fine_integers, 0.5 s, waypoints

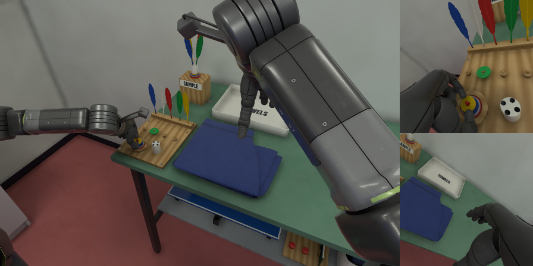R 456 -242 331, 0 0 -100, 100 0 0, 96, tips 15 -12 123, 21 106 124, 4 106 125, -13 107 122, -28 104 102. L 498 172 30, 15 -13 -98, -73 -68 -2, 14, tips 18 -27 107, 18 -65 108, 6 -45 64, -10 -42 58, -22 -41 52. Base. Camera 82 -363 608, 64 42 -64, 54 -84 -1
45568,-24216,33135,-22198,-22198,18,9600,1493,-1202,12307,2112,10563,12425,394,10631,12533,-1255,10666,12163,-2815,10435,10224,49847,17231,2951,28118,-12204,2976,1353,1768,-2662,10692,1760,-6538,10795,627,-4492,6407,-960,-4151,5790,-2177,-4143,5230,0,0,0

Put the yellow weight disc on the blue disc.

45565,-24202,33141,-22207,-22206,13,9600,1492,-1200,12307,2112,10562,12425,393,10631,12533,-1256,10666,12164,-2815,10434,10224,49847,17248,2340,28115,-12200,2983,0,1668,-2862,10592,1850,-6099,10654,627,-4494,6398,-960,-4251,5690,-2151,-4146,5218,8,4,0
